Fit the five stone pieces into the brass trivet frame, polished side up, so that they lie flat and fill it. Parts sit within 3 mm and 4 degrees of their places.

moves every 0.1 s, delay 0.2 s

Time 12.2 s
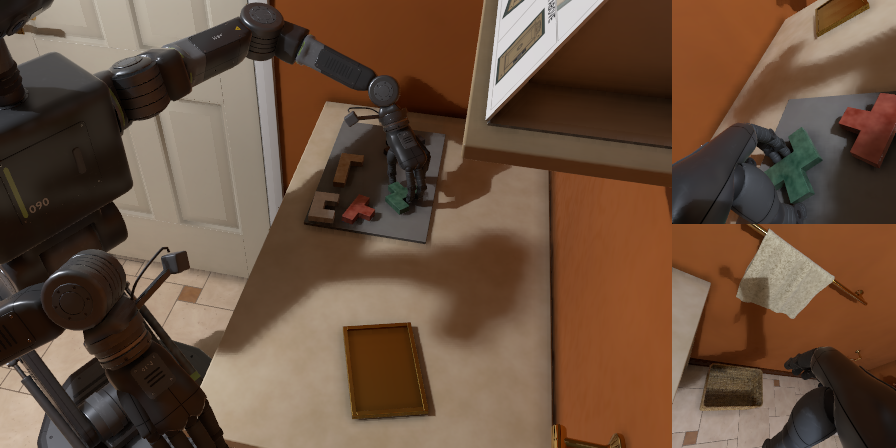C544 R454683344500600500575500434096t515488623i521606624m504606625r487607622l472604602e363665347 L537740524501600497447503585054t515488625i524419626m506419625r490460567l479461559e457668571

Lt500501500i500501500m500499500
Lt500490499i500504499m500506499r500500498
Lt501478496i499510498m499512497r500500497l500500498
Lt502469493i499515498m500516496
Lr500500497l501500497
Lt502469493i499517498m500517496r500500497
Li498517497r500500497l501499498
Lr500500497l500500498
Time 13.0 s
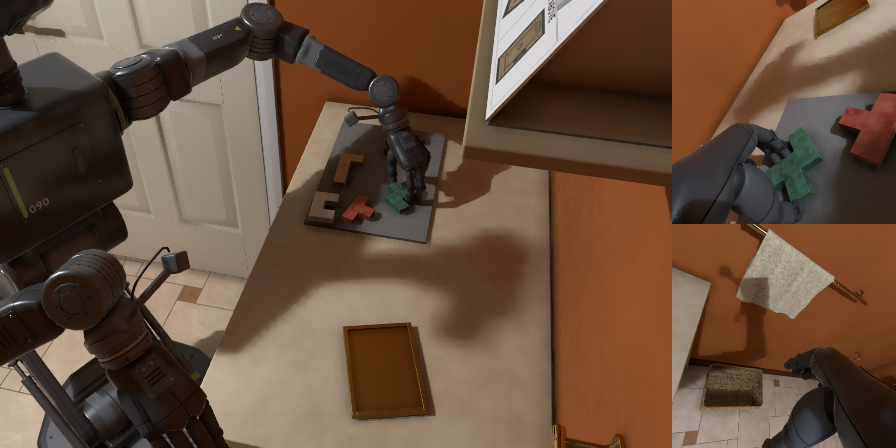C544 R454683344500600500575500434096t515488623i521606624m504606625r487607622l472604602e363665347 L537740524501600497447503585049t515485624i524421625m507421625r490460563l479461557e457668571

hold
L499497500r500499497l500500498
L499495500
L499488498
L498478495500501500500i499516497r500499498l500499498
L496474482500502500500
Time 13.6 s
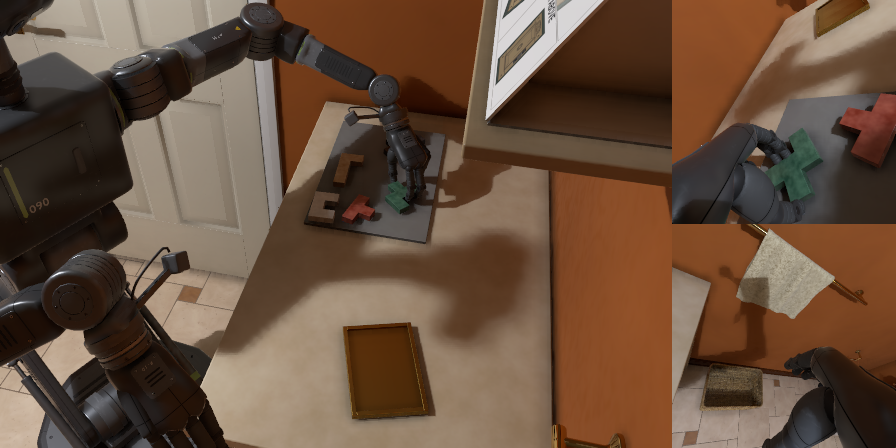C544 R454683344500600500575500434096t515488623i521606624m504606625r487607622l472604602e363665347 L537740524501600497447503585049t515486625i524422625m507422625r490459558l479460553e457668571

L493480463500504500500
L491488448500506500500r499499499l500499499
L490494442500507500500
L490497442500507500500
L490499442500507500500
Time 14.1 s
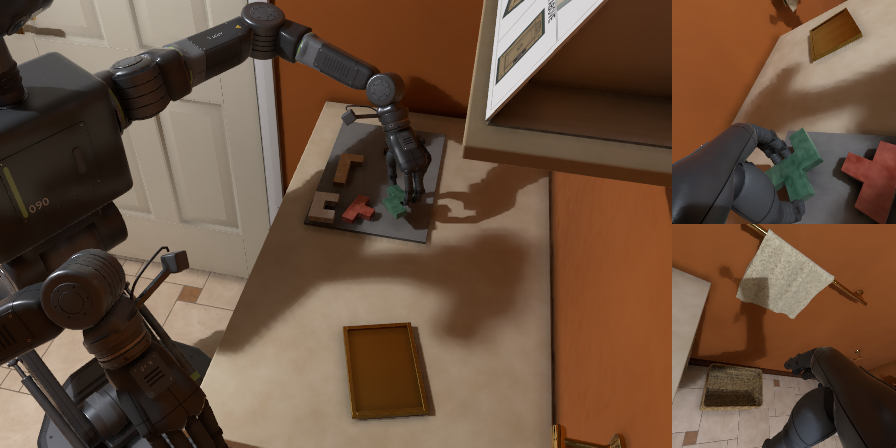C544 R454683344500600500575500434096t515488623i521606624m504606625r487607622l472604602e363665347 L535731508501600497452503588049t515486625i524422625m507422625r490458556l478459551e459667569

L490498442500507499500
L490498443499507499500e525491474
L489497443499507500500e524489470
L490497442500507500500
L489498442500507500500
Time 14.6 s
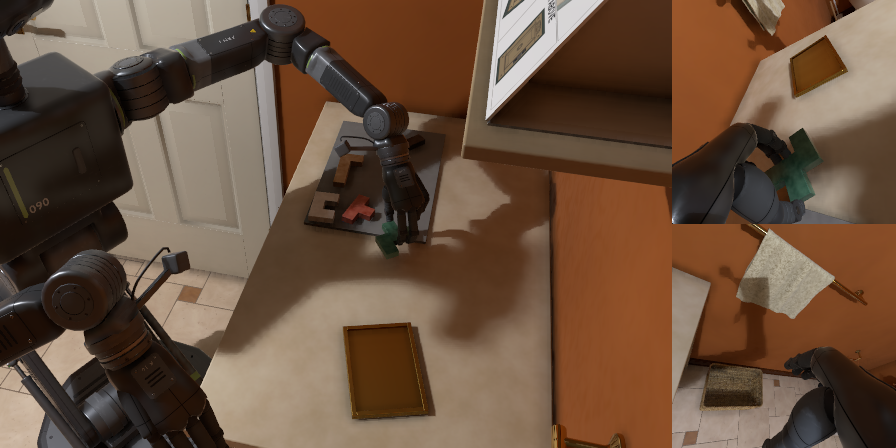C544 R454683344500600500575500434096t515488623i521606624m504606625r487607622l472604602e363665347 L530732478501600497464503593049t515486625i524422625m507422625r490458556l478458551e470663558

L490498443499507500500
L490497443499507500500
L489498443500507499500t503468492r500499500e518492456
L489498442500507499500
L490497443499507499500
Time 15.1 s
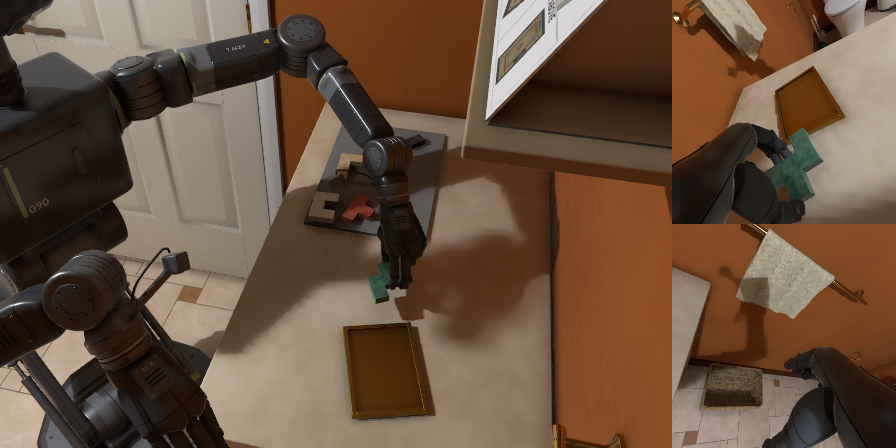C544 R454683344500600500575500434096t515488623i521606624m504606625r487607622l472604602e363665347 L525731449500600497476503597049t515486625i524422625m507422625r490458556l478458551e481660539

L490497442499507500500
L490498443500506500500e508503448
L490501444500506500500e505505447
L490505449499506499500e502510452
L492511463499505499500e500513463
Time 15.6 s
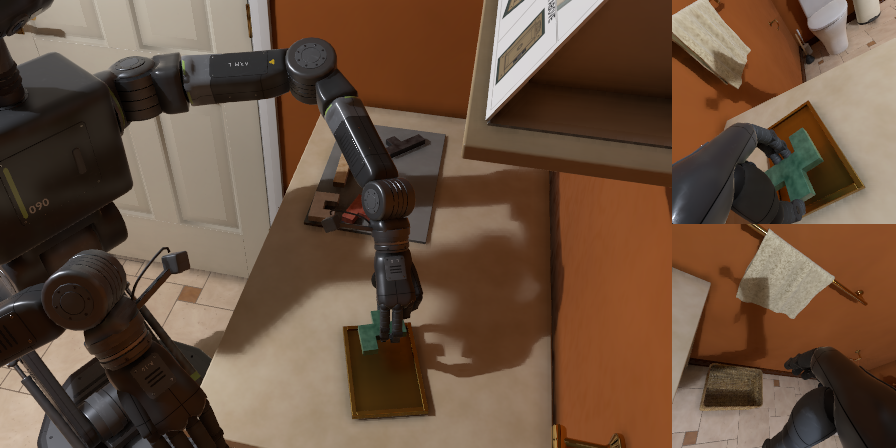C544 R454683344500600500575500434096t515488623i521606624m504606625r487607622l472604602e363665347 L520731419500600498488502599049t515486624i524422625m507422625r490457556l478458551e487659514

L496513482
L499511497
L499506502
L499500501
hold
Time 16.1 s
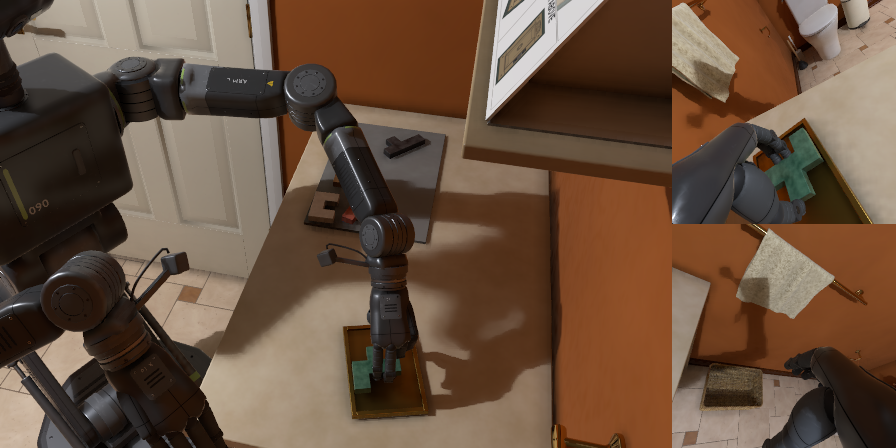C544 R454683344500600500575500434096t515488623i521606624m504606625r487607622l472604602e363665347 L518737407500600497493503600049t515486624i524422625m507422625r490457556l478458551e487664499

hold
Lt504469492r500502503
hold
Lr500502503
Lt502468492r500502503
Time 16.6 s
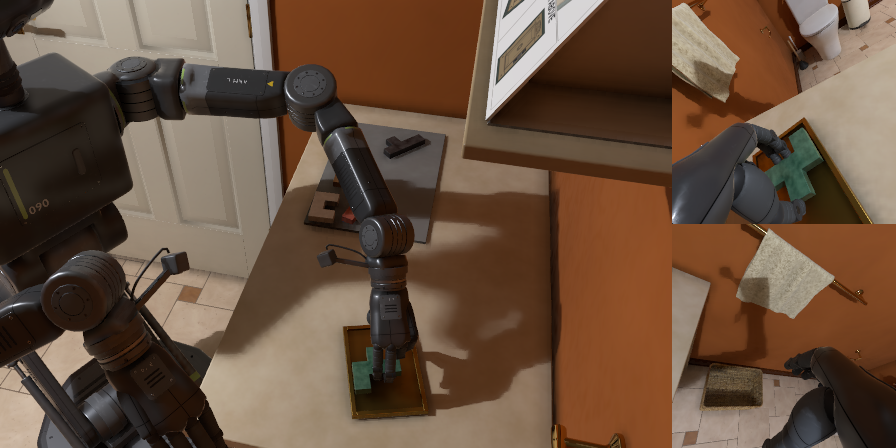C544 R454683344500600500575500434096t515488623i521606624m504606625r487607622l472604602e363665347 L518738406500600497493503600049t517486624i524422625m507422625r490459558l478458551e487664499

Lr500502502
Lt501469493r500502502
hold
hold
hold
hold
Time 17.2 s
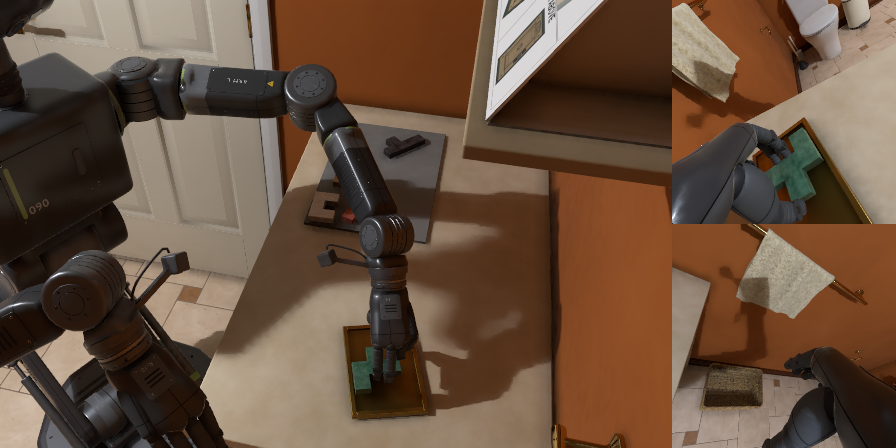C544 R454683344500600500575500434096t515488623i521606624m504606625r487607622l472604602e363665347 L518738407500600497493503600049t516486624i524422625m507422625r490462561l478458551e487664499

hold
L498498501
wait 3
L500498501500501501500
L501498501
L501500500500501502500
L501502500
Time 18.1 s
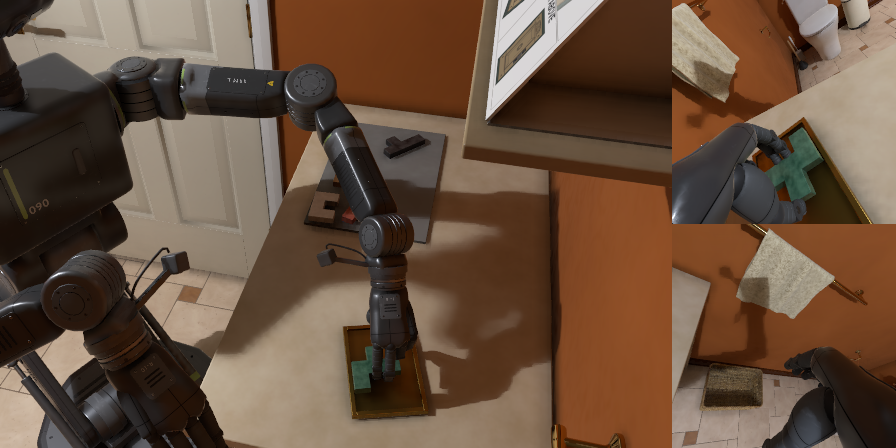C544 R454683344500600500575500434096t515488623i521606624m504606625r487607622l472604602e363665347 L518738407500600497494503600049t516486624i524422625m507422625r490462561l478458551e487665499

L500504500
L499505501
L498504501
L497502501
hold
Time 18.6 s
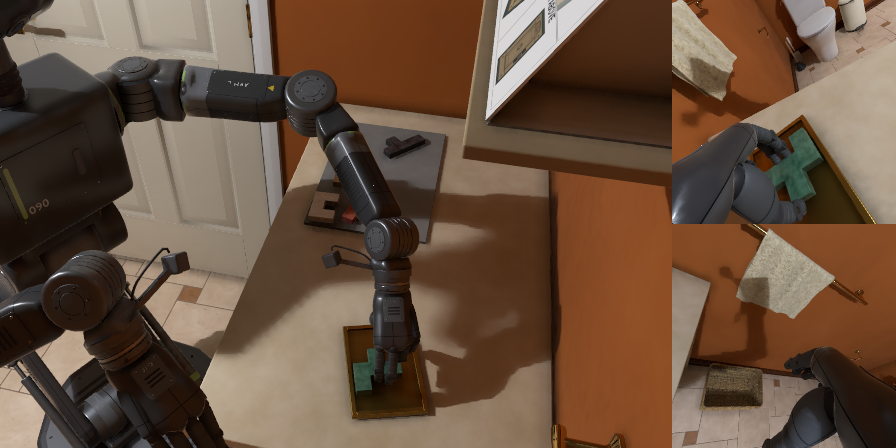C544 R454683344500600500575500434096t515488623i521606624m504606625r487607622l472604602e363665347 L519740407498600497494503600049t516486624i524422625m507422625r490462561l478458551e487667498

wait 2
Lt501484498i499508499m500508498r500501501
Lt500499500i500501500m500501500r500500501
Lt500501500i500499500m500499500r500499500
Lt500501500i500498500m500498500r500499499
Lt500501500i500498500m500498500
Lt500502500i500497500m500497500
Lt500507500i500492500m500493500r500500502l500501503
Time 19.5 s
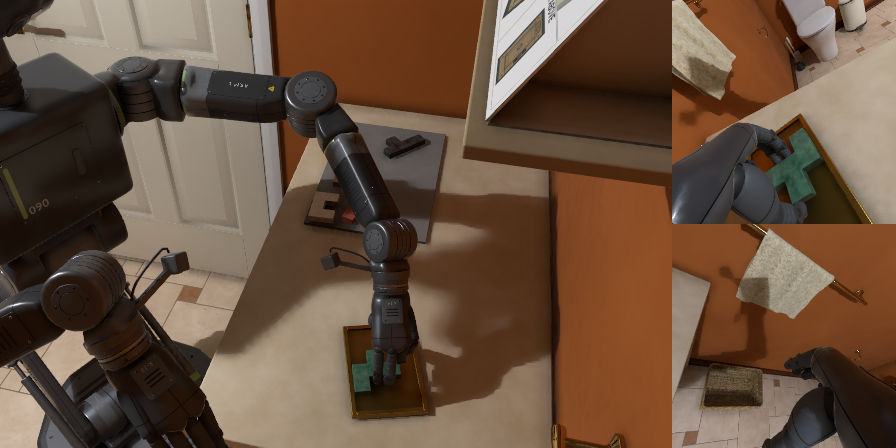C544 R454683344500600500575500434096t515488623i521606624m504606625r487607622l472604602e363665347 L518741407498600497494503600054t516489625i524420626m507420626r490462561l478458551e487667498

Lt499511500i500488500m500488500
Lt499514500i499486500m499484500l501502506
Lt499513500i499486500m499485500r500499501l500501504
Lr500499501l500500503
Lr500499501l500500502
Lr500499501
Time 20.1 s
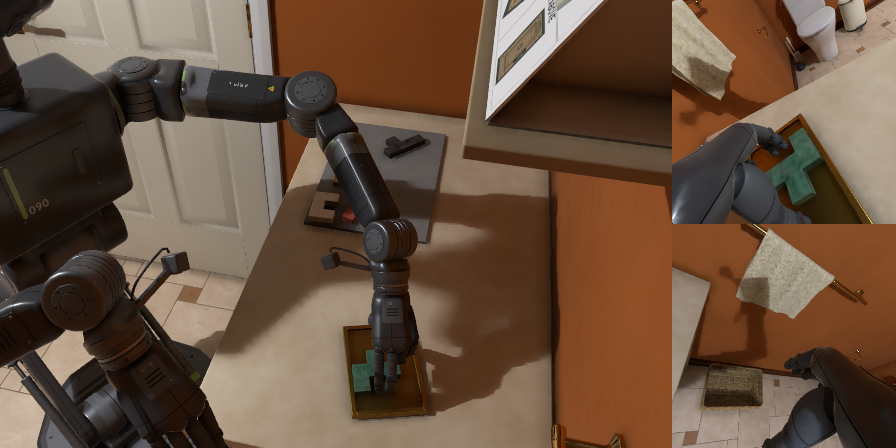C544 R454683344500600500575500434096t515488623i521606624m504606625r487607622l472604602e363665347 L518741407498600497494503600092t515506624i524399626m506400626r490461564l478461557e487667498

Lr500499501
Lr500499501l501500501
Lr500500501
Ll500500501
hold
L499498500
L499496500
L499489501
L499479502
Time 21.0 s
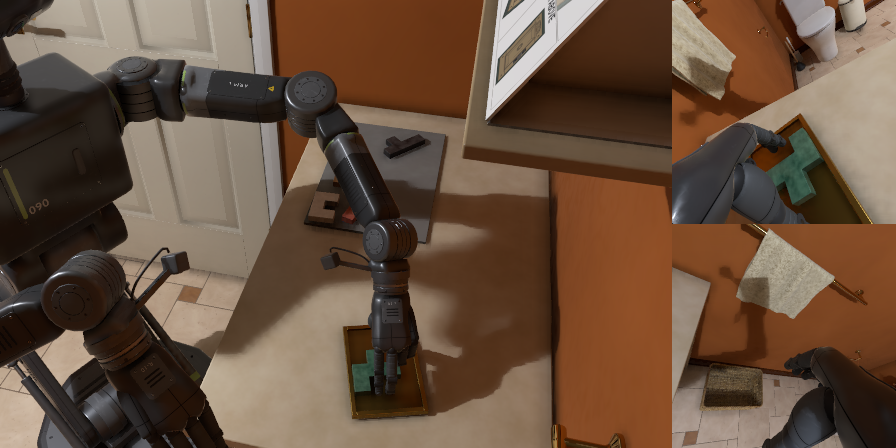C544 R454683344500600500575500434096t515488623i521606624m504606625r487607622l472604602e363665347 L518741407498600497494503600095t515508624i523398626m506398626r490460566l478461559e487667498

L498474512500502500500
L496476529500505500500e501485528
L495483545500507499500e500489541
L494491554500508500500
L493497556500509500500
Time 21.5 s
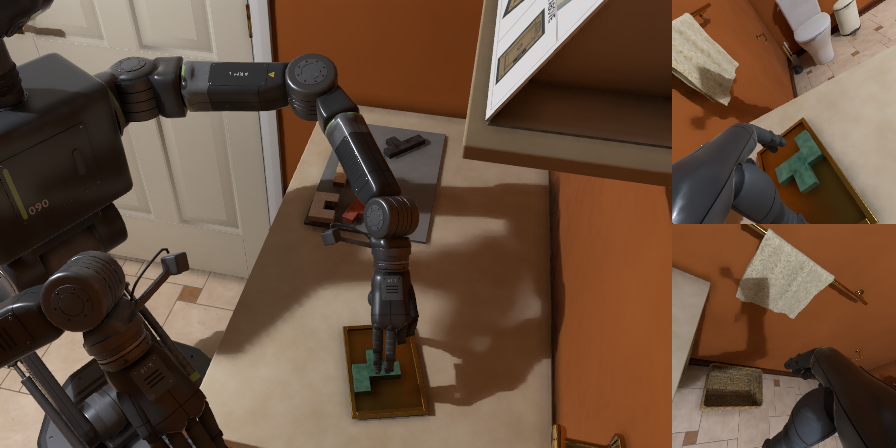C544 R454683343500600500575501434096t515488623i521606624m504606625r487607622l472604602e363665347 L518731414499600497499503600095t515508624i523398626m506398626r490460566l478461559e488662505

L494499556501509500500
L494499555501509500500
L494500555501509500500
L494500556500509500500
L494499556500509500500e484501537
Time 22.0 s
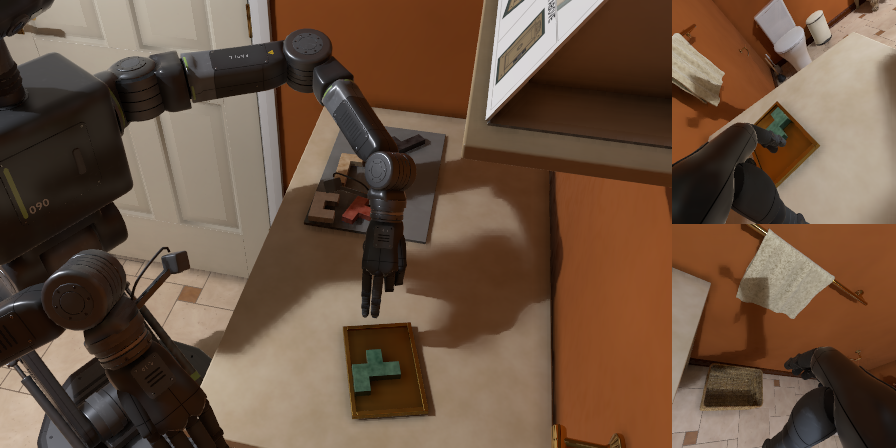C544 R454683344500600500575500434096t515488623i521606624m504606625r487607622l472604602e363665347 L516730443499600497514503599095t515508624i523398626m506398626r490460566l478461559e485662529

L493499555500509501500
L493499554501509500500
L494500555501509500500
L495498555501509500500
L494499554501509500500
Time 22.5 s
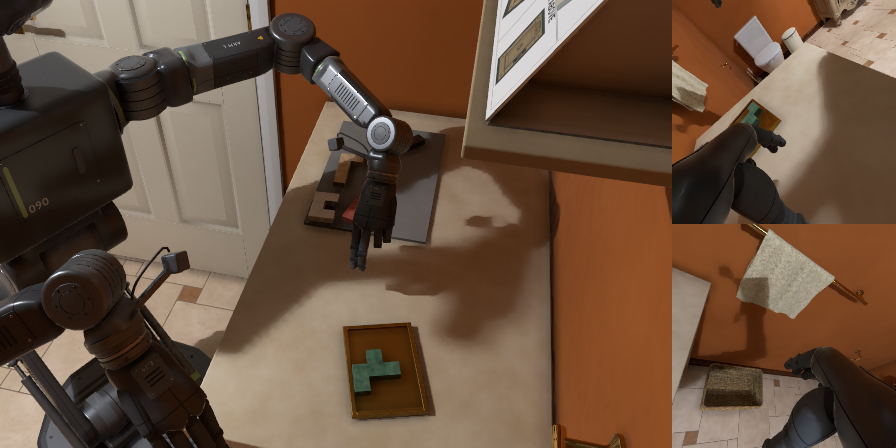C544 R454683344500600500575501434096t515488623i521606624m504606625r487607622l472604602e363665348 L513730474499600497531503595095t515508624i523398626m506398626r490460566l478461559e474664553

L494499554500509500500
L494501554500509500500
L495502550501508500500
L496504540501507500500
L497506525
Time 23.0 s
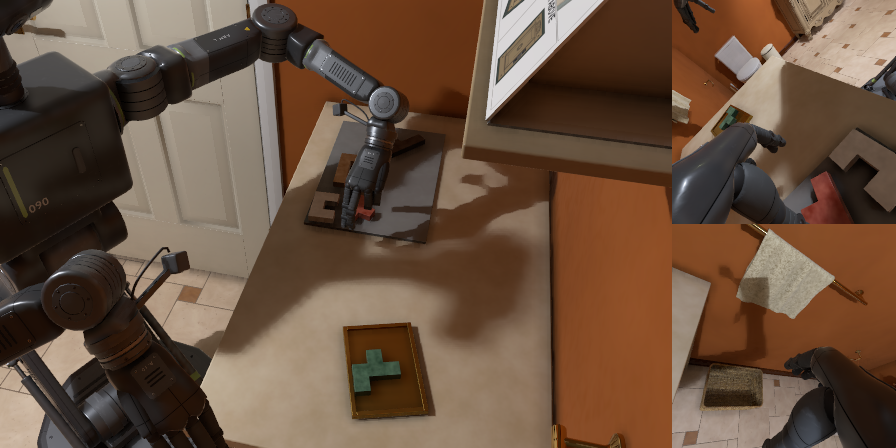C544 R454683344500600500575500434096t515488623i521606624m504606625r487607622l472604602e363665348 L511730499499600497544503590095t515508624i523398626m506398626r490460566l478461559e466665563

L497506513501502501500
L498502505
hold
hold
hold
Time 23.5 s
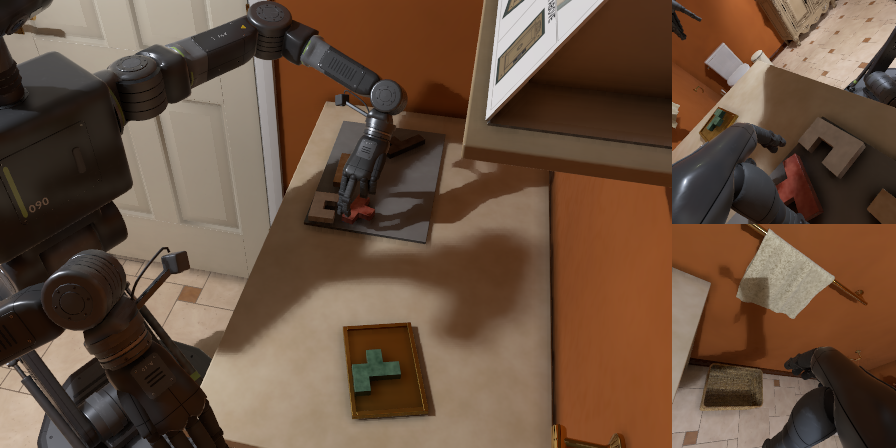C544 R454683344500600500575500434096t515488623i521606624m504606625r487607622l472604602e363665348 L510733509499600498549502587095t515508624i523398626m506398626r490460566l478461559e462665566

hold
L499499499
hold
L499499499
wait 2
L499503500
L499508500
L499512500
L498513500
L498511499
